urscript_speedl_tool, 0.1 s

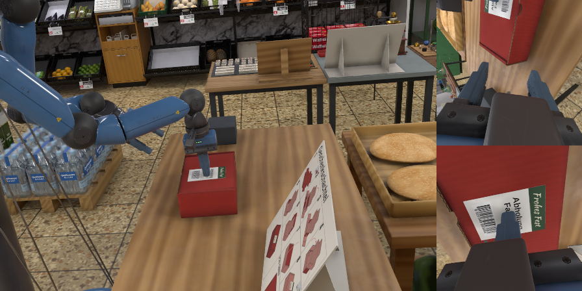R -99 644 1268, 7 100 0, 100 -7 -2, 0. L -264 580 1380, 77 64 -3, -64 77 2, 64. Base. Camera 1538, -4 41 91, 100 10 0

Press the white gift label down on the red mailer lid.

speedl(in_tool([0.001, -0.005, -0.028, 0.00, 0.00, 0.00]), a=5) # right
rq_move(255) # right
speedl(in_tool([0.000, 0.001, -0.004, 0.00, 0.00, 0.00]), a=5) # left
rq_move(82) # left
set_base([0.000, 0.000, 0.00])
